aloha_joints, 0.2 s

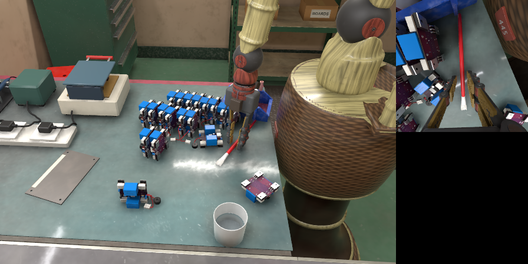R joints -6 -8 67 112 41 8 -94, 334 59 22, 5 9 -99, -87 50 0, 28. Torso joints 247. Camera 407 876 722, 5 -77 -64, -100 -6 0
[-0.113, -0.138, 1.162, 1.955, 0.719, 0.132, -1.649, 0.21, 0.247]

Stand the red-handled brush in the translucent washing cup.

[-0.116, -0.139, 1.167, 1.951, 0.723, 0.131, -1.650, 0.00, 0.247]
